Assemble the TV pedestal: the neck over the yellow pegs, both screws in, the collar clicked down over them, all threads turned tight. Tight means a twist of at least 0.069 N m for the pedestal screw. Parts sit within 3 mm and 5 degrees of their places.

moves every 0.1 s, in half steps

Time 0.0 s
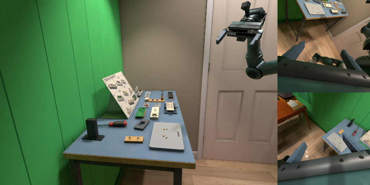C514 R597495407433556451431478569110e665527458 L620520299474559577574461555110e664543215

hold
B501499499
B504496497
B508492494
B513487490
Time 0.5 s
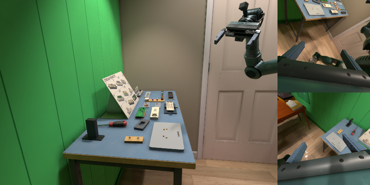C514 R596495410432556452432478570110e665527460 L617520302475559577575461554110e661543216

B517483487
B520480485
B523477482
B526473479
B529470477
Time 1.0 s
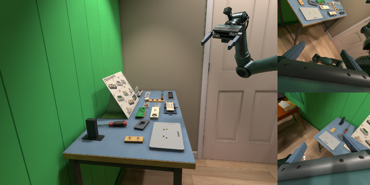C514 R587495427429556456437478574110e659527471 L601520317480559579578461548110e641543228

B531467476
B533465474
B535464473
B536462471
B536462471
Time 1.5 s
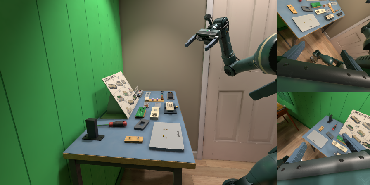C514 R575495455425556464445478581110e652527490 L578520344489559580583461540110e609543251

B537461471
B537462471
B537462471
B535463472
B534464474
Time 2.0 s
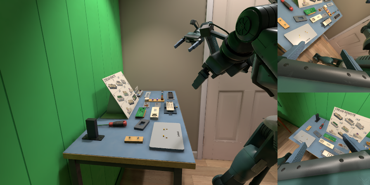C514 R567495486422556472454478586110e647527512 L557520375498559581587461531110e577543279

B533466475
B530469476
B527472478
B525474480
B521478484
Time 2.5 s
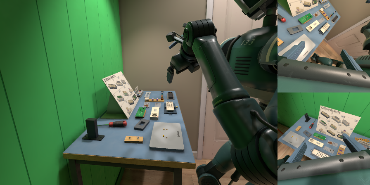C514 R562495510420556479461478590110e644527530 L543520400504559581589461523110e554543304

B518482486
B515486489
B511490492
B506493495
hold
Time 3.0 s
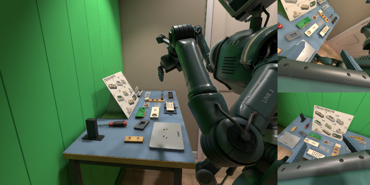C514 R561495519419556482464478591110e643527538 L538520410507559581590461520110e545543316

hold
hold
hold
hold
hold
hold
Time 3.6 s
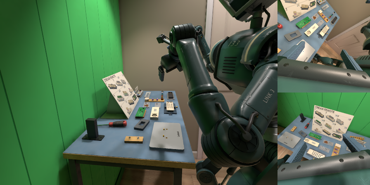C514 R561495519419556482464478591110e644527538 L539520410507559581590461520110e545543316

R499510498499500498500 L486506502498496501500
R500522497 L469516503497490503460
R499538496498500494500 L440528504494480505460
R498554491498500491500 L417538505491472508460
R497568490497500490500 L397546506487466509460
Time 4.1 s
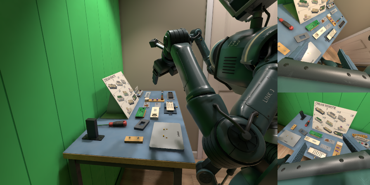C514 R561503518421559481464481591110e645532536 L526526411494562578587466534087e545543315

R497574490497500490500 L385552506484462509462
R498578491497500490500 L380556505484460509500
R499578490495500488500 L382556503484460509500
R498576488495500488500 L382554503484460506500
R497576490495500488500e526530475 L382552503483460504500
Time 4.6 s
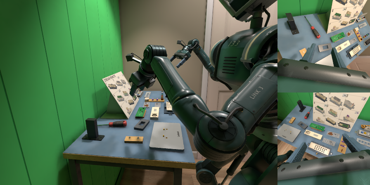C514 R560524515428566479462488592110e649543529 L494541412464572560570479568049e541543322

R497578490497498490500e528526474 L384554502483458504500
R498578491497500490500 L386554502481458503500
R499578490495500488500 L385554501482458500500
R498576488495500488500 L388552501482458500500
R499568490495500491500 L398546500484462500500
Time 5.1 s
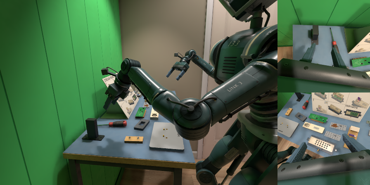C514 R560545512435572476461496592110e655550523 L463556412447579529539493592049e533540339

R499558493496500493500 L413540500486466499500
R499542496498500494500 L438528501490476498500
R499528496499500496500 L460518502494484500500
R500514497 L483508501
L496500501
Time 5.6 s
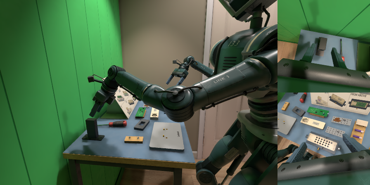C514 R559555511438574474461500592110e658552520 L448563412444582511520500598049e530535353

hold
hold
L497510500500498500500
L494524500
L488542502
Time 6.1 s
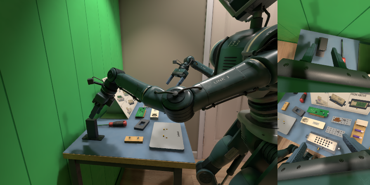C514 R559555511438574474461500592110e658552520 L447566412444582511519500598049e530536353

L484554503501500502500e502506506
L479558503e498496507
L473552502
L475540505
L483532504
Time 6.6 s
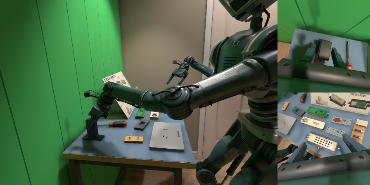C514 R559555511438574474461500592110e658552520 L441580413443582511519500598049e530536358

L488520502
L494510502
L496504501
hold
hold
hold
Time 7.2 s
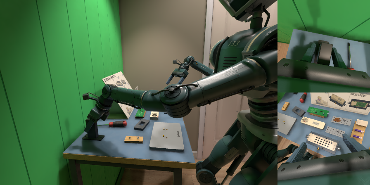C514 R559555511438574474461500592110e658552520 L439582413443581511519500598049e530536361

L503500500
L504500499500500500496
hold
L500500500500500500496
L500502500500498500496
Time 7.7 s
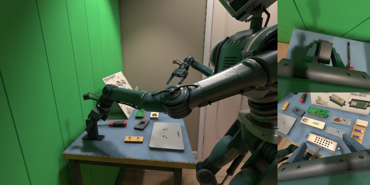C514 R559555511438574474461500592110e658552520 L440582413443581511519500598041e530536360

L500500500500500500496
L500500500500500500496
L500500500500500500496
L500500500500500500496
L500500500500500500496
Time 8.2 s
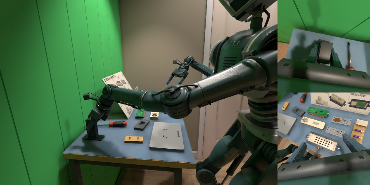C514 R559555511438574474461500592110e658552520 L440582413443581511519500598031e530536360

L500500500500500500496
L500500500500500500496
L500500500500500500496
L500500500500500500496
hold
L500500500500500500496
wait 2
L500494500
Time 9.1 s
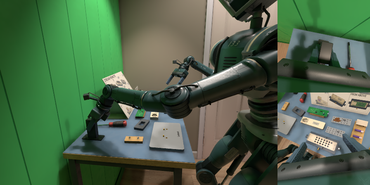C514 R559555511438574474461500592110e658552520 L440582413443581511519500598025e530536360

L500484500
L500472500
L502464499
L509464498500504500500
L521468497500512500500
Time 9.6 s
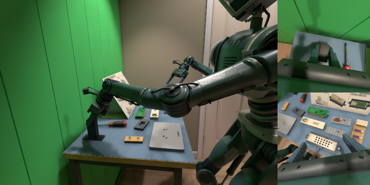C514 R559555511438574474461500592110e658552520 L441575413443581512520500598025e529534358

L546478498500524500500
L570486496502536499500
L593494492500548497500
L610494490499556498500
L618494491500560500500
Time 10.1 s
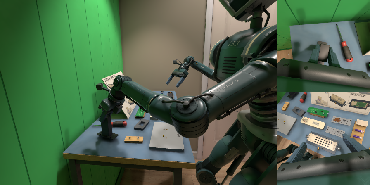C514 R559555511438574474461500592110e658552520 L461571411451581531554500584025e534540336

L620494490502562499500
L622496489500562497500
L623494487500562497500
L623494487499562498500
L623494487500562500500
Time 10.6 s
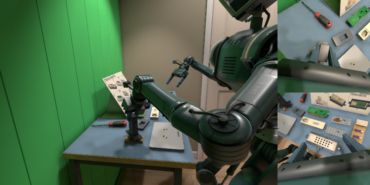C514 R559555511438574474461500592110e658552520 L494569408475582552591501542025e543540315

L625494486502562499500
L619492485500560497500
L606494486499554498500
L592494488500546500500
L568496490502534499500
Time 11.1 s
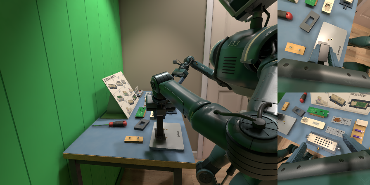C514 R559555511438574474461500592110e658552520 L524568405504582557600501492025e550538305

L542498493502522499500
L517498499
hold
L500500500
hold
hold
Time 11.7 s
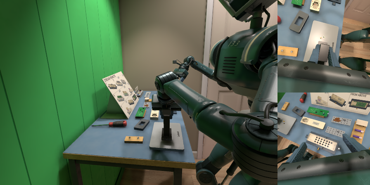C514 R559555511438574474461500592110e658552520 L530568404510582557598501482025e551537304

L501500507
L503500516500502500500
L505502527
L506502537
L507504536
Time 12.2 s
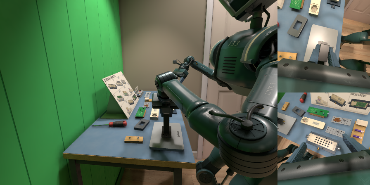C514 R559555511438574474461500592110e658552520 L531568411510582556598501481025e548540309

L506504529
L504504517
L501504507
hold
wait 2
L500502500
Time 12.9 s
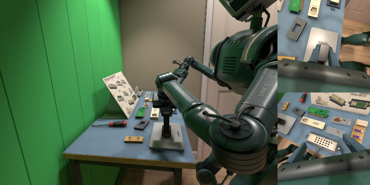C514 R559555511438574474461500592110e658552520 L531569414510582557598501481025e546541312

L500506500
L503508500500502500500
L503510500
L500510500
L500510500
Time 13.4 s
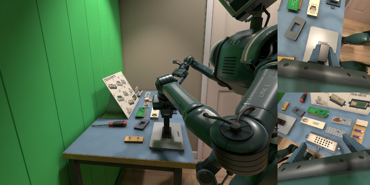C514 R559555511438574474461500592110e658552520 L532571414511582556598500480025e547542312

L500508500
L500506500
hold
R500500500
hold
hold
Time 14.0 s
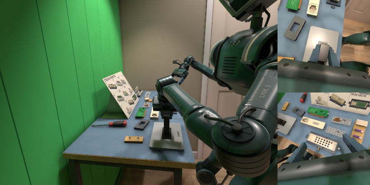C514 R559555510438574474461500592110e658552520 L532572414511582557598501480025e547542312

L500506500499500498526
hold
hold
hold
hold
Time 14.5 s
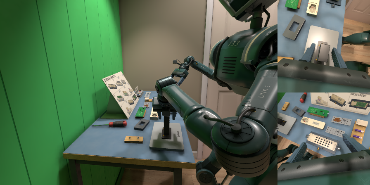C514 R559555510438574474461500592110e658552520 L532573414511582556598500480051e547543312

hold
R496502493 L499494498
R490504482500496500500 L499488496
R479510463500492497460 L497476487
R465516440502490496460 L495462478
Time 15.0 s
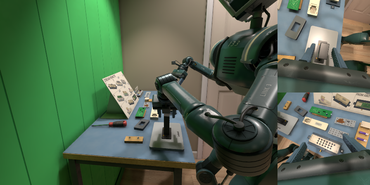C514 R556557504440575472458500591110e656551522 L531569412511582557598500480051e547541311

R454520421503488497460 L493450470
R450522411502484499500 L494442465
R449522409502484499500 L494442465500498500500
R452524412500484497460 L492448472
R450524414500484497460e398534495 L491454477500496500500
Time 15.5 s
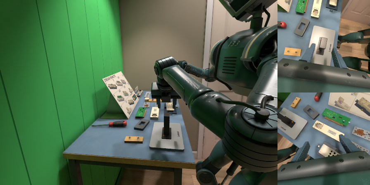C514 R542563480447577465445500583086e637544532 L529554403510582557598500482051e548534305

R445524408502484499460e387566462 L486452483500486500500
R442524397503482497460 L481450487500474500500
R440524396503482497460 L477450491500468500500
R440524396503482497460 L476452494500466500500
R442526397503482497464 L482462497500472500500
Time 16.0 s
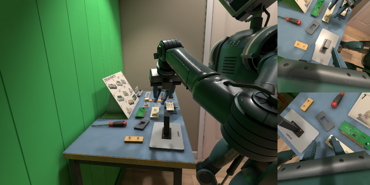C514 R526570453455579458432500573041e606560518 L524541400495582558600501507051e547527303

R442526397502480499500 L487476498500480500500
R440526396502480499500 L493488498
R440526399502482499500 L497496500500498500500
R441526400503484497500
R440526402503482497500
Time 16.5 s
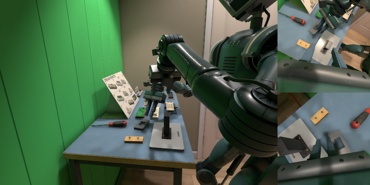C514 R510577424465581453420500560018e583562498 L523538400492582557599500514051e546526303

R444522406502484499500
R451520418500486500500e453488427
R465516443500490500500e469492445
R477510464500494500500
R489504483
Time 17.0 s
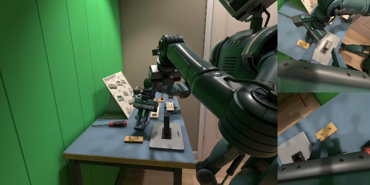C514 R501581407471582451414500551018e571559482 L523539400492582557599500513051e546526303

hold
R500502500500500500500
hold
hold
R499504496
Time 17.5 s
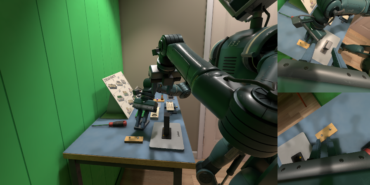C514 R500581407471582451414500551018e570558481 L523539400492582557599500513051e546526303

R495508488
R492518478498500501500
R488524471
R491528471497500500500
R493524477
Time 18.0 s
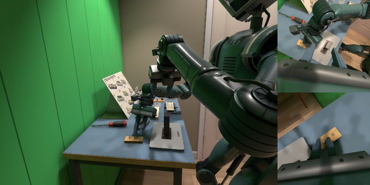C514 R498587400471581450414501551018e570559476 L523539400492582557599500513051e546526303

R495522488
R497516497
R500510500
R500504500
R500502500
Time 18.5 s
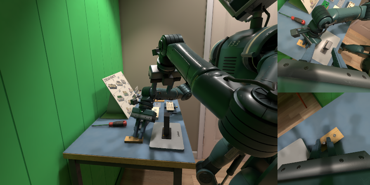C514 R498590399471581449414501551018e570560475 L523539400492582557599500513051e546526303

hold
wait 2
R502500499500500500497
hold
hold
R500500500500500500497
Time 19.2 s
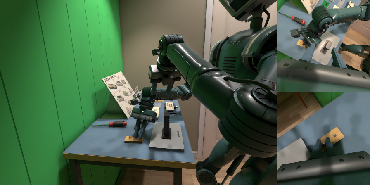C514 R498590399471581449414501551012e570560475 L523539400492582557599500513051e546526303

hold
R500500500500500500497
hold
R500500500500500500497
hold
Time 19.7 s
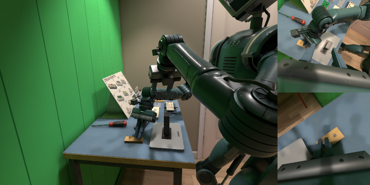C514 R498590399471581449414501551007e570560475 L523539400492582557599500513051e546526303

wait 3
R500496500
R500492500
R500484500
R498478501
R498474501
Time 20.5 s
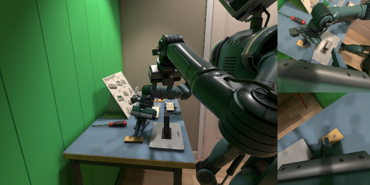C514 R498587399470581449414501551007e569559475 L523539400492582557599500513051e546526303

R504472502
R512468508500496500500
R523464517500492500500
R540460532500488500500e511504535
R556456544502486499500e519506547
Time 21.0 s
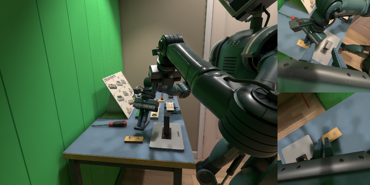C514 R503577403473581448411500547007e570558480 L523539400492582557599500513051e546526303

R569462554502482499500e526506559
R580470563500478497500e534506568
R584486568500476497500e547510570
R583502566500476497500
R575522554500478497500
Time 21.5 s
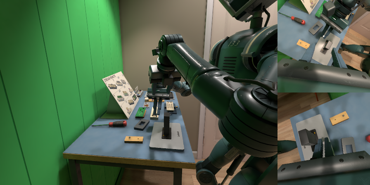C514 R524571420483582445404500529007e580560498 L523538400492582557599500513051e546526303

R562538539502482499500
R541544520500488500500
R522542505499492498500
R509534495
R501524492502498499500
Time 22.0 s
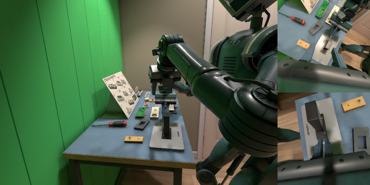C514 R533581425489582443402500519007e590563505 L523539400492582557599500513051e546526303

hold
R499502498
hold
hold
R502500493
R501502486498502501500
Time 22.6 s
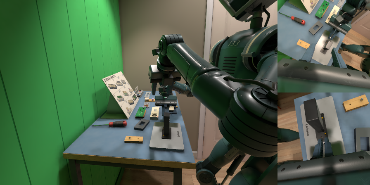C514 R533583424490582444402500519007e590563504 L523539400492582557599500513051e546526303

R502506477
R502508472498500501500
R502510475498500501500
R502510480
R501508492
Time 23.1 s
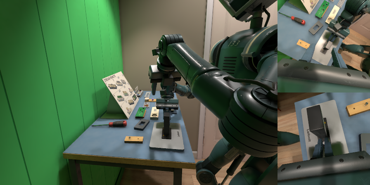C514 R534585417488581442402499519007e590565500 L523539400492582557599500513051e546526303

R500506497
hold
hold
hold
R501500502499502498500
R501502502
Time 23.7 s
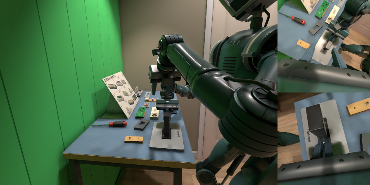C514 R534586418488581442402500520007e590566500 L523539400492582557599500513051e546526303

R498506501
R498508501
R500508500
R500506500
R500504500
